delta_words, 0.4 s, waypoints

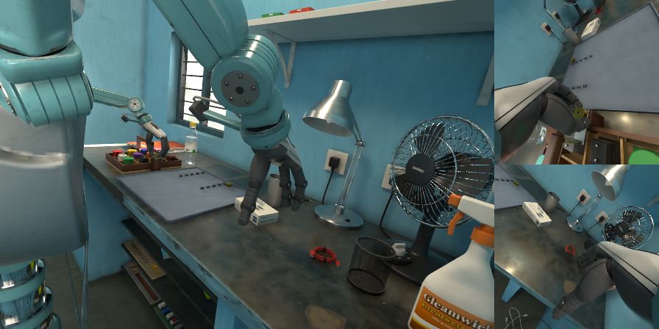R 60 171 382, 0 100 0, 71 0 71, 96, tips 15 -12 123, 21 106 124, 4 106 125. L -366 292 1090, 0 100 0, -100 0 7, 23, tips 17 -28 124, 21 -66 125, 4 -66 125. Base. Camera 376, 3 25 97, 99 -13 0

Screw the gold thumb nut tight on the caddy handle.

R right 0 L left 1 near 1 ccw 37 close 1t500500500i500502500m500500500 B500500500
